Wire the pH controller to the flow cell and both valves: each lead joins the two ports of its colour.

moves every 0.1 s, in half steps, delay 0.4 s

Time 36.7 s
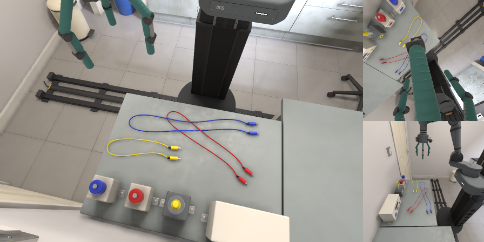C565 R466579332500600501402500522128e497501383

hold
B500495500
B500482500
B501466500
B501454501
B500448501
B501451500
B501460500
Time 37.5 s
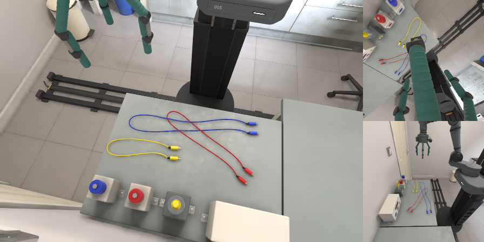C565 R461578333499600501402499522128e490501384

B500476500
hold
hold
hold
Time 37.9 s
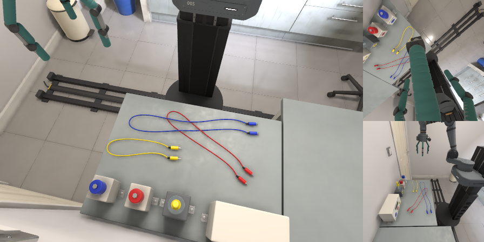C565 R439579338500600501402500522128e470501389

hold
hold
hold
hold
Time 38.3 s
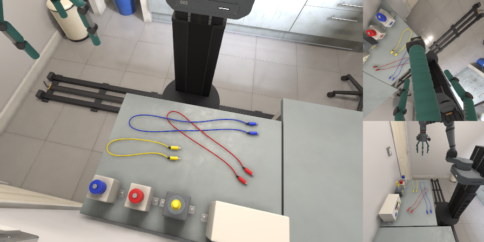C565 R439579338500600501402500521128e468501389

hold
hold
hold
R506516492494504508460
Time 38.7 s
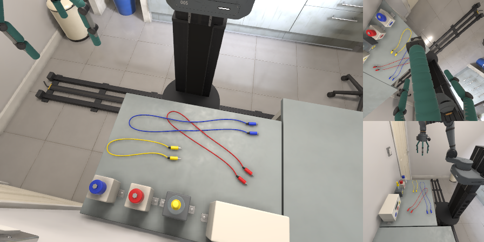C565 R438579338500600501402500522128e468501389

R514536484488506516460
R525552477481508520460
R529566469475510523460
R532578464472508525460
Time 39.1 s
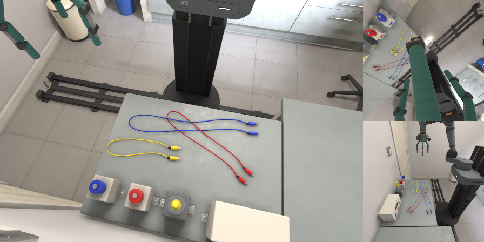C565 R438580337498600499403498523128e469500390

R538586458473506522460
R541586460477502515460
R539582460480498510460
R533566468487496504460
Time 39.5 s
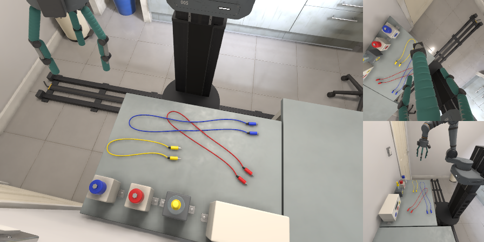C565 R443594331481597484406486530098e477498394

R527546478491496498460
R519534484495498497464
R515532487495498497500
R515534486495496497500e487512468
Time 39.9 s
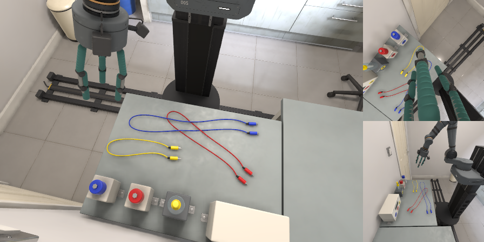C565 R452611323474592470407483532061e482499384

R517536481496496495500
R519540478495494491500
R523546477496492487500
R525548478496492487500
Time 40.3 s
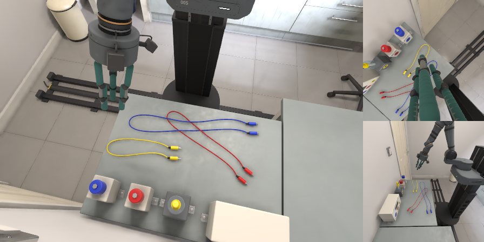C565 R456618320477591467405487530026e482501376

R530554473499490482500
R539566468501486473500
R540572466503484466500
R535566469502484464500
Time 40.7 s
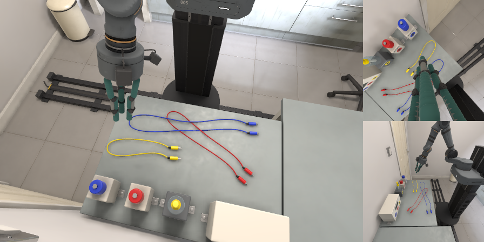C565 R461628316485592465403494525025e475508371

R531558471504484463500
R530554473504484463500
R528550474507486465500
R525548477507488465500
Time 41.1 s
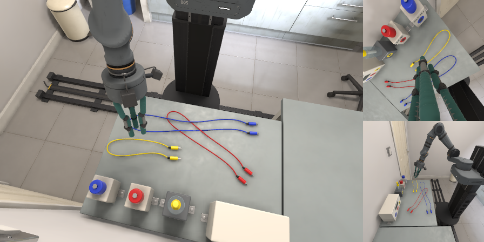C565 R469643310509594467402515515025e467522364

R523544479507488465500
R522542481507488465500
R522540483507488465500
R522540483509488464500
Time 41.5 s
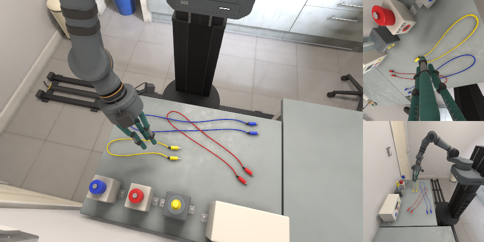C565 R476655306537590475408539507025e457536352

R520538484509490466500
R519534486509490466500
R516528489507492471500
R510522493504494478500
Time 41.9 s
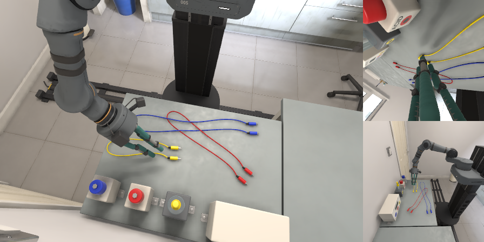C565 R481663302561578486421562503025e450557344

R507512496503496487500
hold
R499500498
hold
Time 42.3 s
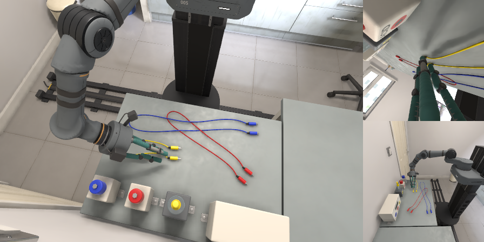C565 R484670300577564495436577503025e449582342

hold
R523506500500498500500
R542512501500496500500
R539520499
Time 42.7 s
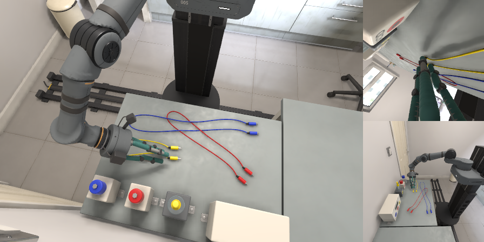C565 R484670301578562496438578503025e450586343

R523526500500498500500
R510520499
R502510499500500500474
hold
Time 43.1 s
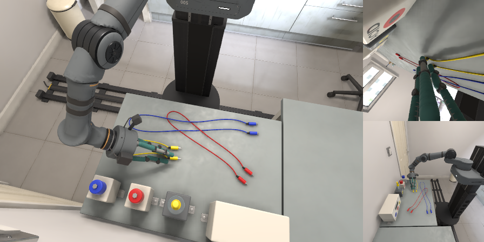C565 R490673301578562497438578502025e453586341

hold
hold
hold
hold
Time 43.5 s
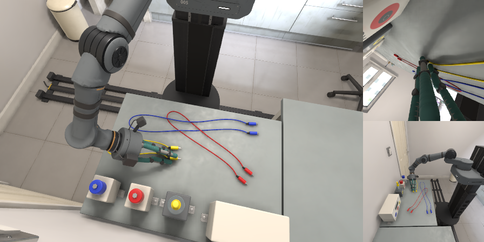C565 R491675301578562498438578502019e454589341

hold
hold
hold
hold
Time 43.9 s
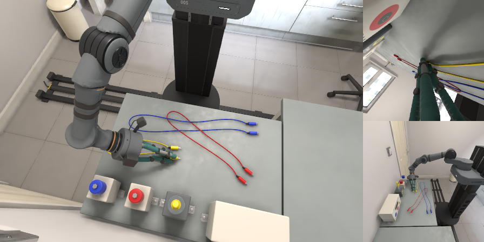C565 R491675301578562498438578502015e454589341

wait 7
R501474498500510500500
R501450496500522500500
R499446496500530500500
R505460496500534500500e484424517
R508480492499536498500
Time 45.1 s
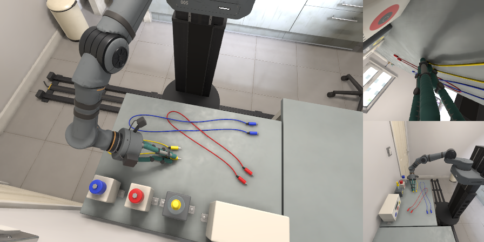C565 R492675300578562497438578502015e453585340

R508494492501538498500
R506500492501538498500
R508500492500538500500
R508500492500538500500
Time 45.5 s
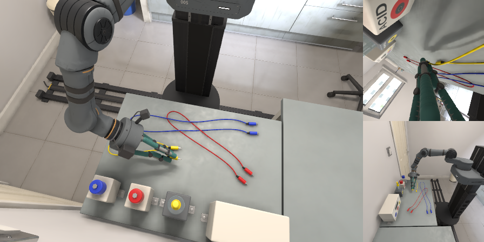C565 R493665299575563479439578516015e450567343

R508500492500538500500
R506500490499538498500
R507500490499538498500
R507500490499540498500
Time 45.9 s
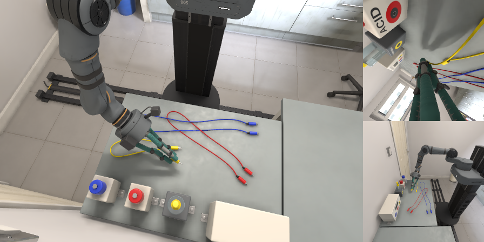C565 R494665297566563459447578533015e452561344

R507500490500540500500
R505500488500540500500
R505500488500540500500
R506502490500540500500
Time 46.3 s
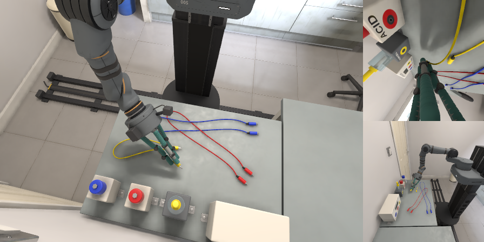C565 R496665295552562442459578546015e459559342

R506502490500540500500
R506500490500540500500
R506500490498540501500
R507500490498540499500
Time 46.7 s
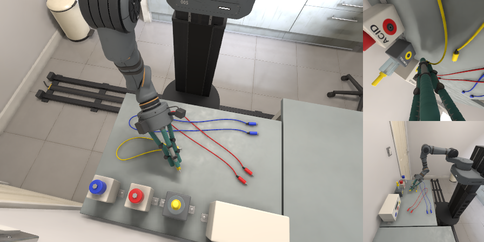C565 R497665293533563430474578557015e473560338

R509502487499540498500
R513504478500538500500
R517508470500534500500
R517510470500528500500
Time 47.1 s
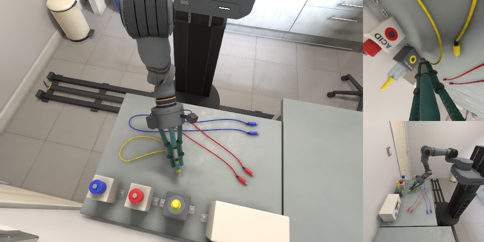C565 R498665291512563423490578562015e493561335

R513510473499520498500
R508506483499512498500
hold
hold
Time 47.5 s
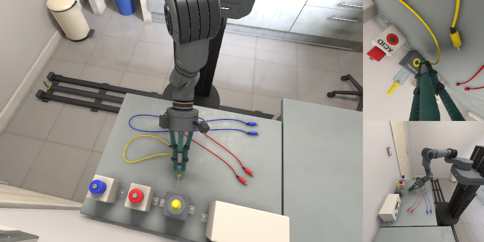C565 R500667286492563423506578563015e510561334

hold
hold
hold
hold
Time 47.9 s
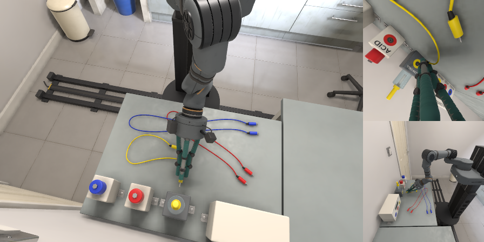C565 R502668284487563423511578562015e513562334

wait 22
R502498493
R503496487498500501500
R501496483
R501498483
R500498484
R498498486
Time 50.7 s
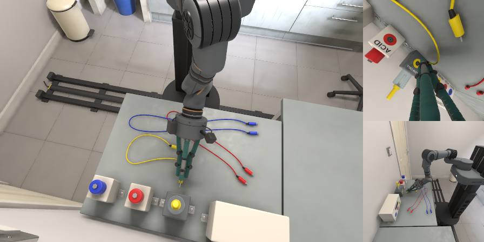C565 R502667282487562423511578561015e513562333

R498500486
R498500486
R498500484
R498498484
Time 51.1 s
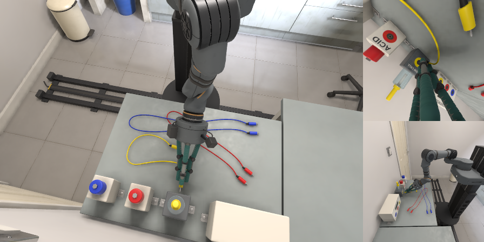C565 R502667279487562423511578561015e512561333

R497498482
R496498478498500501500
R495496476
R494496472
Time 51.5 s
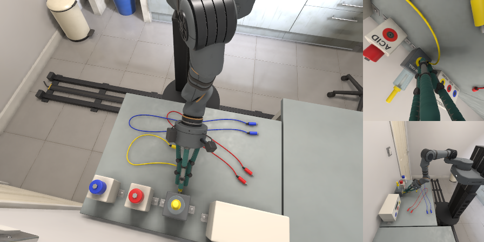C565 R501667276487562423511578561015e511561332

R493494469
R492494471
R491494469
R492494471
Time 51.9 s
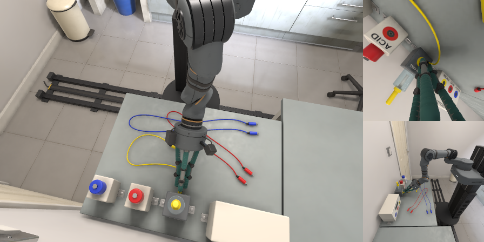C565 R501667274487563424511577562015e510561331

R495496481
R497498490
R499498498
R501500504
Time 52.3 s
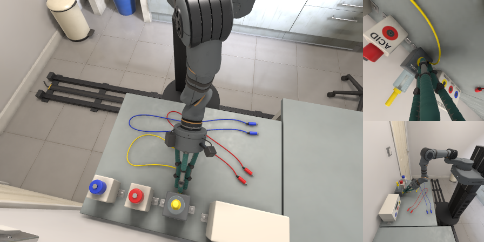C565 R501667274487565425511576564015e509560331

R502500506
hold
hold
hold
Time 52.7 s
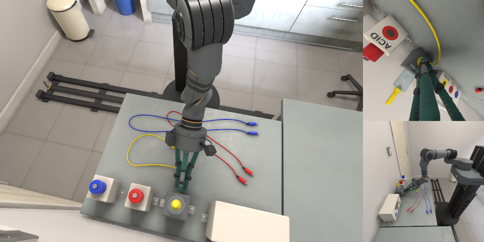C565 R501667274487562423511579561015e510562331

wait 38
R500500500500500500500
hold
hold
hold
hold
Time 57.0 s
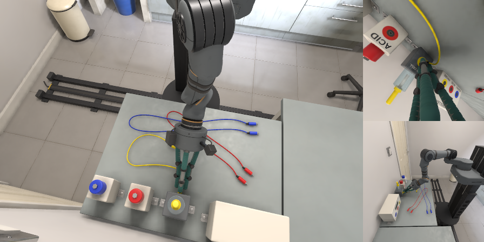C565 R501667274486561422511579560015e511562331

R501500504500500500511
hold
R501500504
R499496504
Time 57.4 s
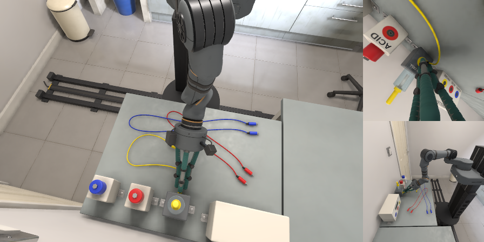C565 R501667274486561422511579560015e511562331

R502476514500498500500
R503456524500496500500
R499460527500484500500
R492480523500470500500
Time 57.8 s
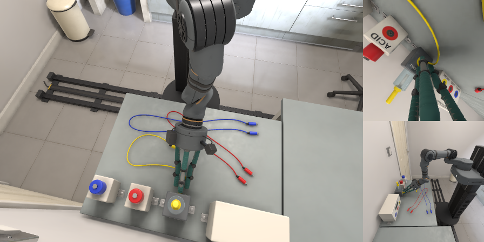C565 R501667275486561422511579560026e511562332

R489496520498464499500
R488504518498462499500
R490506517499460498500
R490506517499460498500
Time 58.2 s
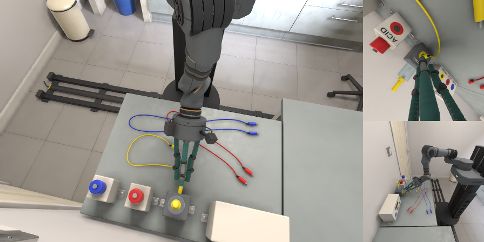C565 R501660280495561421503579561026e505555334

R490504517498460499500
R490504517498460499500
R489504520499462498500
R489504520499462498500
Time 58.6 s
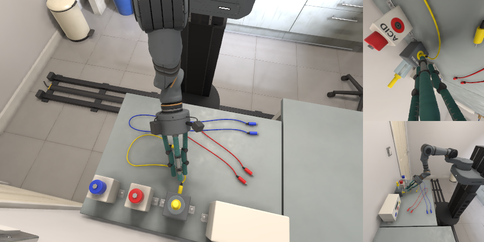C565 R499660284518560422488580559026e486556336

R489506520499460498500
R489506520498460499500
R487506520498462499500
R489504520498462501500
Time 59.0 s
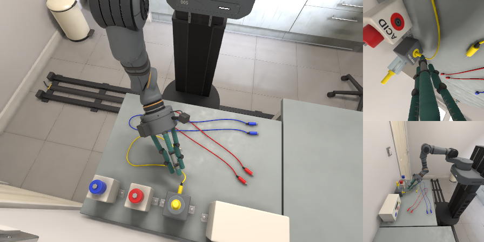C565 R498661288539559429473581553026e468558339

R489504520500462500500
R489504520499462498500
R489504520499462498500
R491504521498462501500
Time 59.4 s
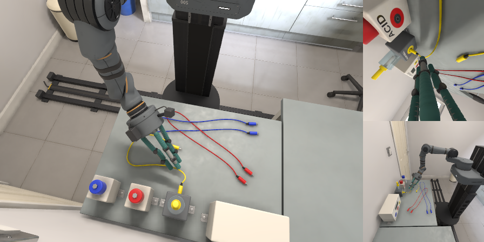C565 R496662292558557442461582542026e455560343

R491504521498462501500
R490506524498462499500
R487510527498464499500
R484514531498464501500
